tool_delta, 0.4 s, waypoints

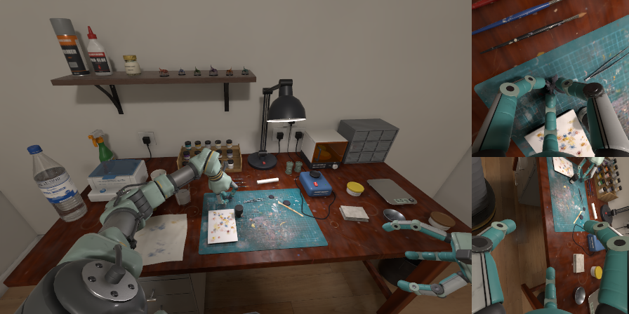R 385 431 261, -59 67 46, 44 -21 87, 114, tips 0 -66 147, 56 32 147, -56 32 147. L -38 597 629, 26 94 22, 94 -30 16, 20, tips 0 18 146, 16 -9 146, -16 -9 146. Camera 1372, 0 53 85, 100 0 0

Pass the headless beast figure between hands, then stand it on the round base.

R500500505504497465470t500511500i484490500m516490500 L503506504507512462485t500499500i495502498m503501499
